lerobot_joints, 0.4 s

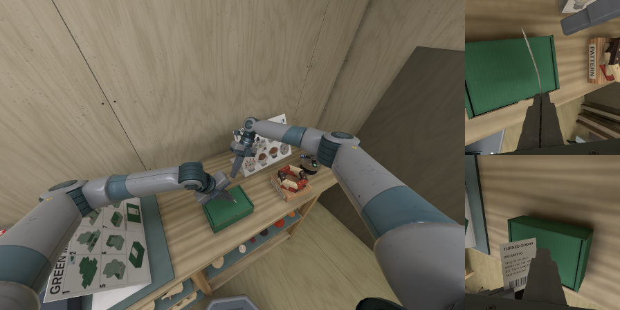R joints 77 22 -89 65 113 -82 19, 642 -62 181, -36 39 -85, 25 -84 -49, 0. L joints 63 29 -82 122 55 -69 114, 510 -36 187, 20 -47 -86, 34 -79 51, 0. Torso joints 901. Base. Camera 141 -8 773, 74 -8 -67, -10 -99 0
{"right_j1.pos": 76.5, "right_j2.pos": 21.9, "right_j3.pos": -89.1, "right_j4.pos": 65.1, "right_j5.pos": 112.7, "right_j6.pos": -81.7, "right_j7.pos": 18.8, "right_grip.pos": 0, "left_j1.pos": 63.1, "left_j2.pos": 29.1, "left_j3.pos": -82.4, "left_j4.pos": 121.6, "left_j5.pos": 54.5, "left_j6.pos": -68.8, "left_j7.pos": 114.3, "left_grip.pos": 0, "t1.pos": 901.0, "forward.pos": 0.0, "left.pos": 0.0, "turn_left.pos": 0.0}

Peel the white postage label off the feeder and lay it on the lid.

{"right_j1.pos": 76.5, "right_j2.pos": 21.9, "right_j3.pos": -89.1, "right_j4.pos": 65.2, "right_j5.pos": 112.6, "right_j6.pos": -81.6, "right_j7.pos": 18.9, "right_grip.pos": 0, "left_j1.pos": 62.2, "left_j2.pos": 22.6, "left_j3.pos": -83.4, "left_j4.pos": 116.5, "left_j5.pos": 52.2, "left_j6.pos": -69.8, "left_j7.pos": 115.6, "left_grip.pos": 0, "t1.pos": 901.3, "forward.pos": 0.0, "left.pos": -0.2, "turn_left.pos": 0.0}
